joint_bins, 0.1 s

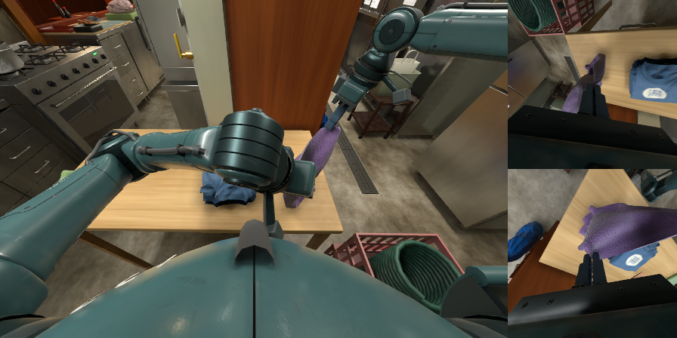R joints 119 46 -116 93 115 -74 -9, 507 -211 1061, 9 20 -98, -77 64 6, 4. L joints 72 8 -70 131 54 -103 89, 313 -73 1041, 40 -38 -84, 38 90 -22, 2. Torso joints 404. Base. Head 0 49. Camera 108 0 1329, 66 0 -75, 0 -100 0

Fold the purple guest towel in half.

134 132 127 131 128 124 139 13 138 133 129 125 142 134 114 2 129 128 128 128 128 128
